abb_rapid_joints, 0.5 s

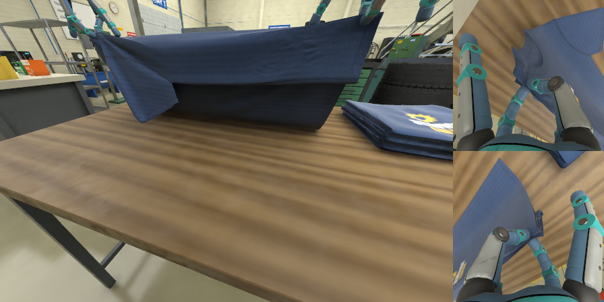R joints 106 25 -71 61 94 -93 -129, 555 -24 253, 18 3 -98, -97 -14 -18, 0, tips 0 -7 120, 75 0 122, 0 7 120, -76 0 122. L joints 115 94 -112 73 -69 82 5, 471 594 252, 17 2 -98, 98 13 18, 0, tips 0 7 120, 85 0 118, 0 -7 120, -78 0 121. Torso joints 402. Base. Head 26 32. Camera 158 39 196, 77 37 -52, 44 -90 0
T_ROB_R: MoveAbsJ [106.3,25.0,-71.4,61.3,94.2,-93.3,-128.9], vmax, fine, tool0;
T_ROB_R: g_MoveTo 0.2;
T_ROB_R: Set_thumb [0.0,-6.6,120.1];
T_ROB_R: Set_index [75.3,0.0,121.8];
T_ROB_R: Set_middle [0.0,7.0,119.9];
T_ROB_R: Set_ring [-75.7,0.0,122.0];
T_ROB_L: MoveAbsJ [114.5,93.7,-111.8,73.3,-68.6,82.3,5.0], vmax, fine, tool0;
T_ROB_L: g_MoveTo 0.0;
T_ROB_L: Set_thumb [0.0,6.6,120.3];
T_ROB_L: Set_index [84.5,0.0,117.8];
T_ROB_L: Set_middle [0.0,-6.8,119.7];
T_ROB_L: Set_ring [-78.3,0.0,121.1];
Set_torso [402.2];
Set_base [0.0,0.0,0.0];
Set_head [25.9,31.6];

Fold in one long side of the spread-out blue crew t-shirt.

T_ROB_R: MoveAbsJ [102.6,30.8,-72.8,79.5,93.8,-89.9,-117.7], vmax, fine, tool0;
T_ROB_R: g_MoveTo 0.0;
T_ROB_R: Set_thumb [0.0,10.6,107.0];
T_ROB_R: Set_index [75.5,0.0,121.6];
T_ROB_R: Set_middle [0.0,-18.3,98.9];
T_ROB_R: Set_ring [-76.2,0.0,121.3];
T_ROB_L: MoveAbsJ [113.8,102.9,-112.5,87.7,-72.7,78.5,10.0], vmax, fine, tool0;
T_ROB_L: Set_thumb [0.0,-11.0,107.1];
T_ROB_L: Set_index [84.8,0.0,117.7];
T_ROB_L: Set_middle [0.0,18.0,99.4];
T_ROB_L: Set_ring [-77.9,0.0,121.3];
Set_head [25.8,31.6];
